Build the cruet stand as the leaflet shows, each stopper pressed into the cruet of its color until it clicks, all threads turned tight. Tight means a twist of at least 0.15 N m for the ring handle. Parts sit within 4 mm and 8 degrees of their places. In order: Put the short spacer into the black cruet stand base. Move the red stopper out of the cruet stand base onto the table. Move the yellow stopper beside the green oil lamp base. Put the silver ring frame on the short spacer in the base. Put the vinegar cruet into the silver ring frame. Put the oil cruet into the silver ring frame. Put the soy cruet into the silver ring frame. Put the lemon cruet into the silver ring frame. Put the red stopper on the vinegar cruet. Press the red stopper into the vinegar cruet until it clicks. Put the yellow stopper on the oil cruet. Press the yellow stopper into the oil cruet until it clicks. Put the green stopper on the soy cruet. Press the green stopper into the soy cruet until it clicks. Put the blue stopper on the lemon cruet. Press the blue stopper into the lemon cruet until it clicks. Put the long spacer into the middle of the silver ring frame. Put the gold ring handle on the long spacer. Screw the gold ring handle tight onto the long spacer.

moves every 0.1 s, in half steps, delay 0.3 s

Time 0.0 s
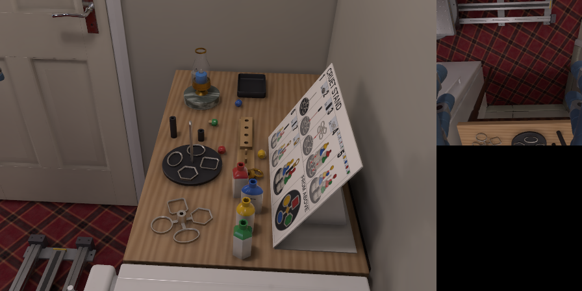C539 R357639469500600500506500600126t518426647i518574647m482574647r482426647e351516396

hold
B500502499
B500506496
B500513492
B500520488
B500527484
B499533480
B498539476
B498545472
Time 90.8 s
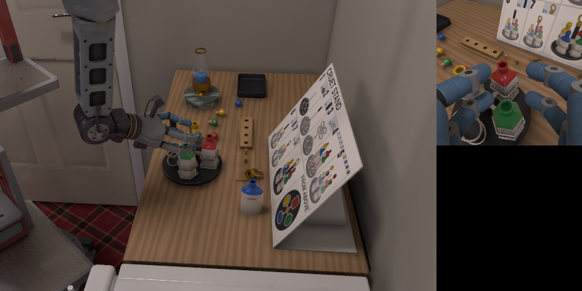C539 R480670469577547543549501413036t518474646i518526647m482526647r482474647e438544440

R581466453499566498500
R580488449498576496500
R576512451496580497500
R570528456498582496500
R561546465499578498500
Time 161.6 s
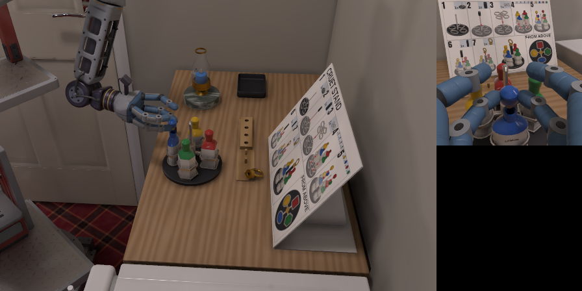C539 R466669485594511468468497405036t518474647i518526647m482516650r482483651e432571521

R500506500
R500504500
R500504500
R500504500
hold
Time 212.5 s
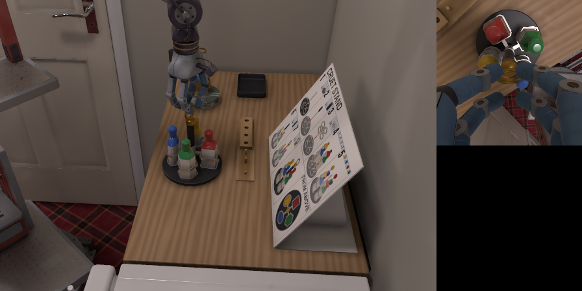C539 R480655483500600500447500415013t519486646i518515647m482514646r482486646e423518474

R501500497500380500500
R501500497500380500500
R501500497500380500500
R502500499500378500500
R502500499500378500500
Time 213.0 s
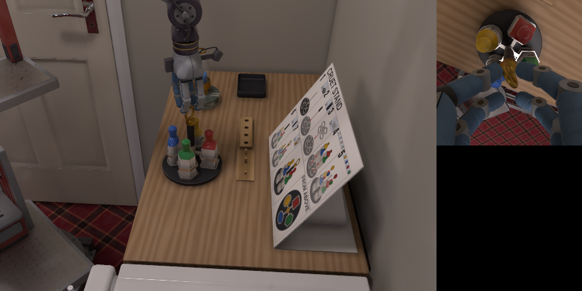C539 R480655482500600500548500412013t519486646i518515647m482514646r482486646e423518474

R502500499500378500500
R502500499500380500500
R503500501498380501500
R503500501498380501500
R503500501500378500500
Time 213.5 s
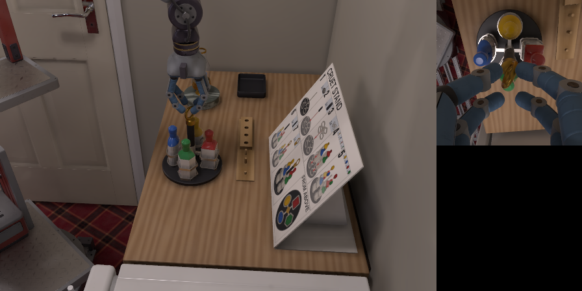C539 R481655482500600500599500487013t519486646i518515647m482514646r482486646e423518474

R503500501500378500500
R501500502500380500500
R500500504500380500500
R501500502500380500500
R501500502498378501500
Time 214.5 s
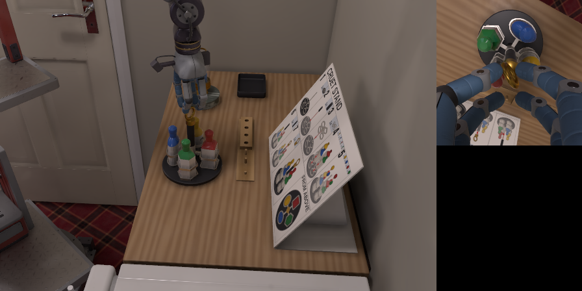C539 R481655482500600500461500592013t519486646i518515647m482514646r482486646e423518474

R500530500500508500500
R500518500500548500500
R502506499500590500500
R501500497500616500500
R500502496500622500500
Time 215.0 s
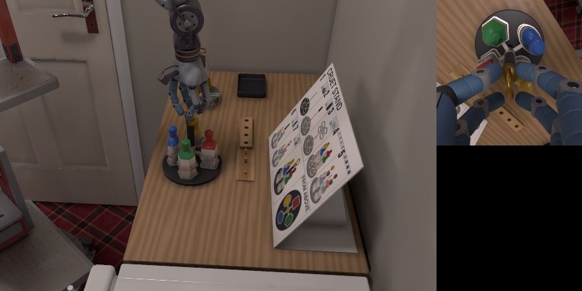C539 R481661483500600500427500568013t519486646i518515647m482514646r482486646e426521475

R499500498500624500500m500499500
R499500498500624500500
R499500498500624500500t500502500m500498500
R499500498500624500500
R497500499500624500500m500498500
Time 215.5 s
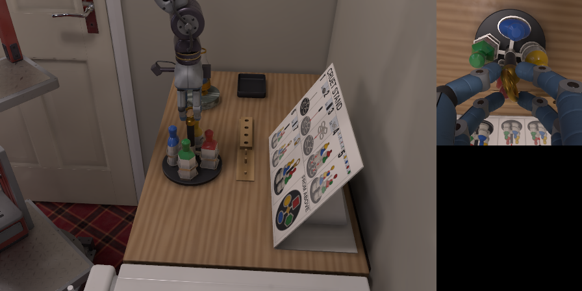C539 R481662482500600500511500599014t519485647i518515647m482515647r482486646e426522475

R497500499499624498500
R497500499499622498500t500503499
R498500501502622499500m500497499
R500500500502624499500
R500500500500624500500
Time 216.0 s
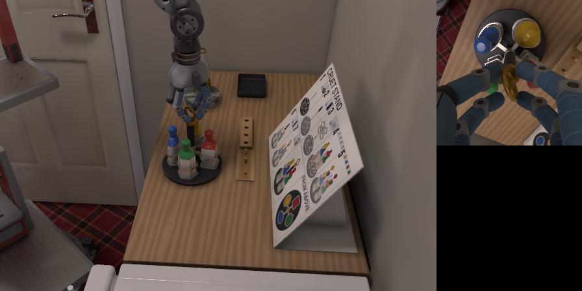C539 R481662482500600499593501538014t519485647i518515647m482515647r482486646e426522474

R498500501500624500500
R498500501500622500500t499503498
R499500503499622498500
R501500502499624498500
R501500502500624500500m500499499
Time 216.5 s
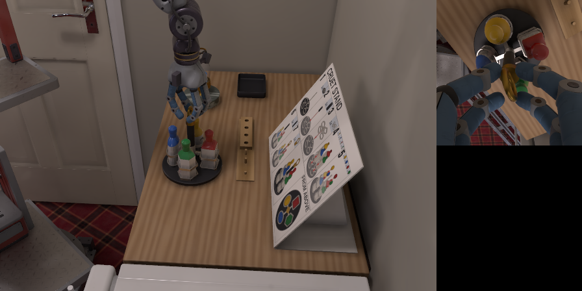C539 R480662482500600500578500437013t519485647i518515647m482514647r482486646e426522474

R501498502500624500500t500503499
R501500502500624500500
R501500502500624500500
R502500499500622500500
R500496500500614500500t501503499
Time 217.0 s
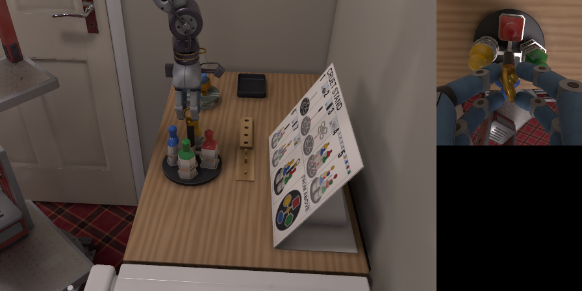C539 R480662482500600500493500400013t518486646i518515647m482513646r482486646e426522475

R500486500500570500500m500500501
R500476500500522500500
R500470500500492500500t500502500
R498472501500486500500m500501500
R500482500t500498501
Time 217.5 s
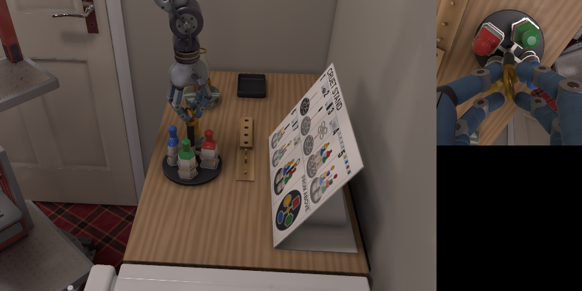C539 R481661483500600500410500456012t519487646i518515647m482513646r482486646e426521475

hold
R500500500
hold
hold
R500502500
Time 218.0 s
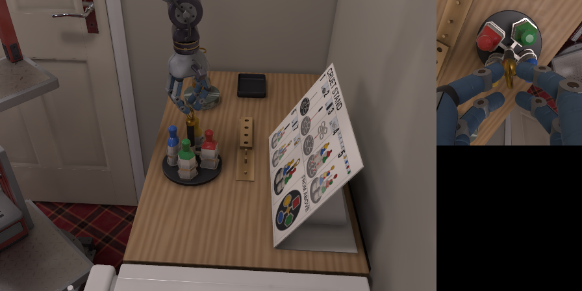C539 R481655483500600500413500451011t519488646i518515647m482514647r482486646e423518474

R500502500500494500500
R500502500500456500500
R500500500500414500500
R497500499500388500500
R497500499500382500500
R499500498500380500500
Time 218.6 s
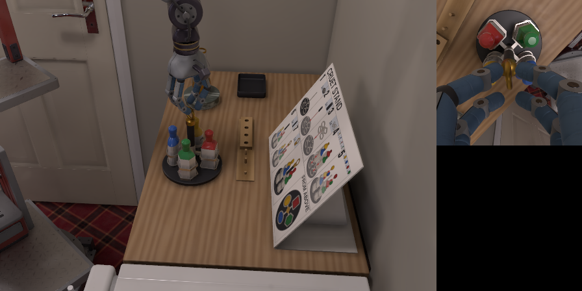C539 R480656483500600500424500435012t519487646i518515647m482514647r482486646e423518475

R501500497500382500500
R500500496500382500500
R501500497500382500500
R501500497500380500500
R502500499500380500500
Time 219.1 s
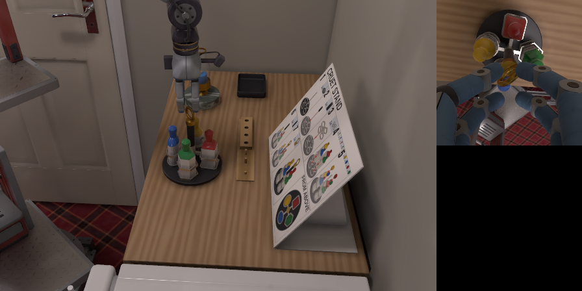C539 R480656482500600500515500401012t519487646i518515647m482514647r482486646e423518474

R501500497500382500500
R502500499500382500500
R502500499500382500500
R503500501500380500500
R503500501498380501500
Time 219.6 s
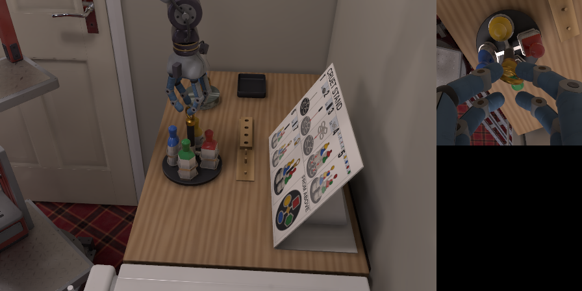C539 R480656482500600500593500462012t519487646i518515647m482514647r482486646e423518474

R503500501498382501500
R503500501500382500500
R502500499500382500500
R501500502500382500500
R501500502500382500500
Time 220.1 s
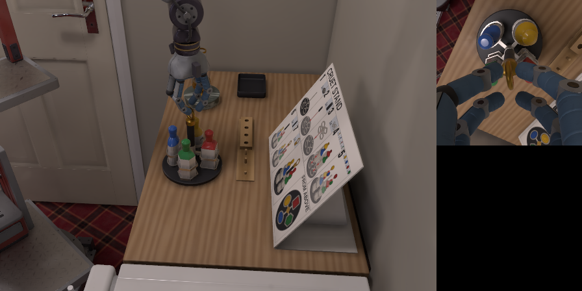C539 R481656482500600499580500560012t519487646i518515647m482514647r482486646e423518474

R501500502500380500500
R501502502498388501500
R499512503498426501500
R499524503
R500532500
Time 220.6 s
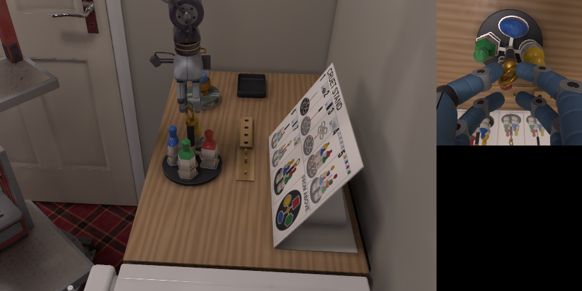C539 R481656482500600500500500600012t519487646i518515647m482514647r482486646e423518474

R500530500500508500500
R501518497500546500500
R501506497500590500500
R501500497502616499500
R499500498502620499500i500499500
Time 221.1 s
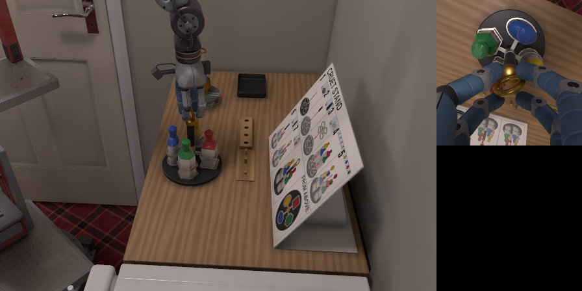C539 R481662482500600499472500596012t519487646i518515647m482514647r482486646e426522475

R499500498500620500500
R499502498500622500500
R499500498500622500500i500499499
R497500499500622500500
R497500499500620500500
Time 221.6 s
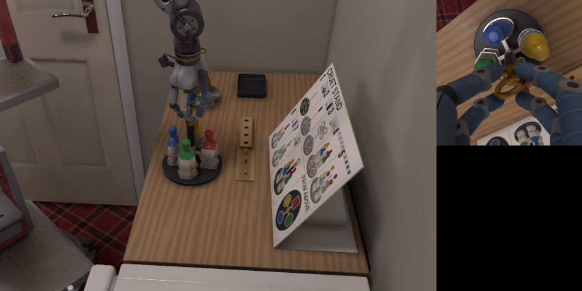C539 R481662482500600500564500577012t519487646i518514647m482514647r482486646e426522474

R497500499500620500500
R497500499500622500500
R498500501500622500500
R498500501500622500500
R498500501500620500500
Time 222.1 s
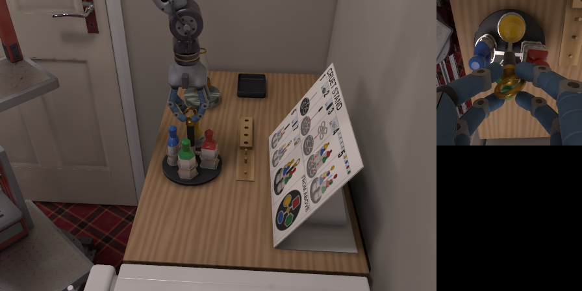C539 R481662482500600500600500493012t519487646i518514646m482514647r482486646e426522474

R498500501500620500500
R498500501499622498500
R499500503499622498500
R499498503500622500500i500500501
R501498502500620500500
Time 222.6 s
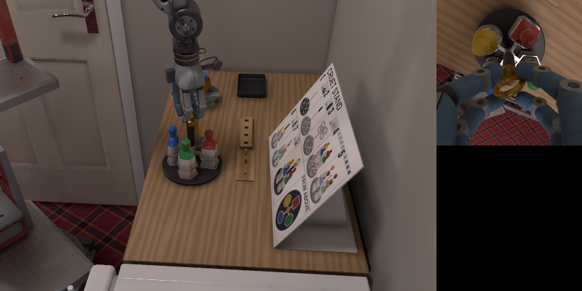C539 R480662482500600500543500410011t519487646i518514646m482514647r482486646e426522475

R501500502500620500500
R501500502500620500500
R501498502500614500500
R501486502500570500500
R501474502500520500500
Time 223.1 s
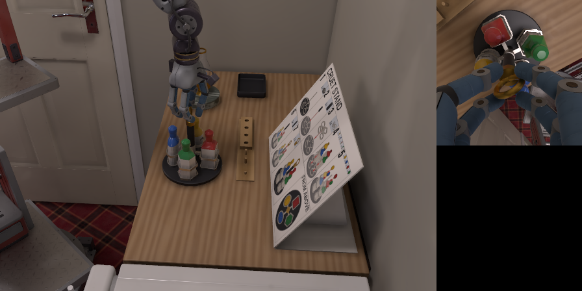C539 R480662483500600500443500418011t519487646i518514647m482514647r482486646e426522475

R500468500500492500500
R498472501500486500500i500500499
R500484500
hold
hold
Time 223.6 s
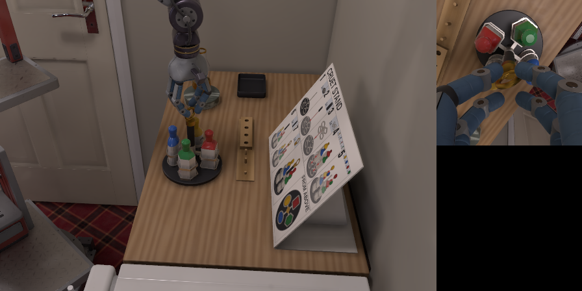C539 R481658483500600500411500454011t519487646i518514647m482514647r482486646e424519475

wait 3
R499500498500496500500
R499500498500460500500
R499500498500422500500
R497500499500398500500
R497500499500392500500
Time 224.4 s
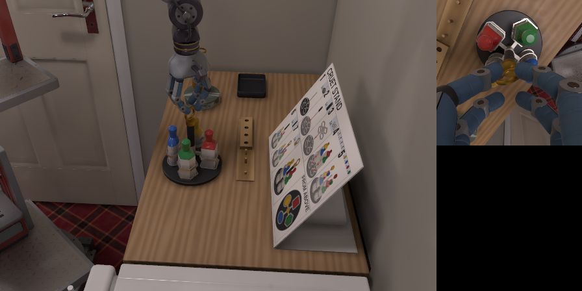C539 R481656483500600500414500450011t519487646i518514646m482514647r482486646e423518475

R499500498500392500500
R501500497500392500500
R500500496500392500500
R501500497500392500500
R501500497500392500500
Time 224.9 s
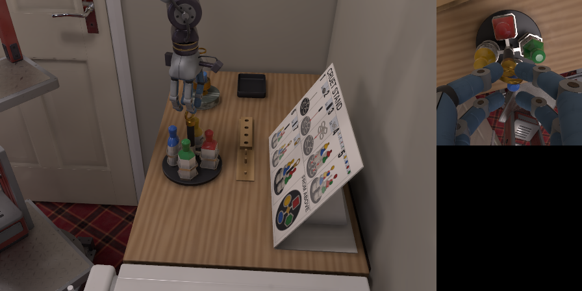C539 R480656482500600500477500403011t519487646i518514646m482514647r482486646e423518474

R502502499500400500500
R499512498500434500500
R500524500
R500532500
R500530500500508500500
